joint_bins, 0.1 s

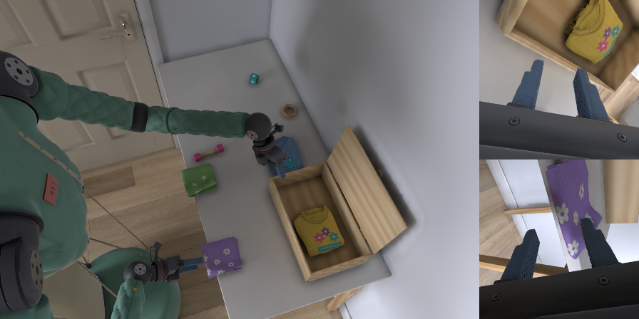R joints -7 41 -64 119 -59 -65 2, 409 -129 790, 91 1 -41, 41 0 91, 50. L joints 27 20 -34 105 42 -87 67, 757 37 982, 24 -40 -88, 37 -80 47, 37. Torso joints 891. Base. Camera 451 -537 2155, 14 49 -86, 96 -29 -1

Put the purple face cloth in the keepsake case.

129 127 129 127 128 129 128 109 121 131 131 137 122 129 137 85 128 128 128 128
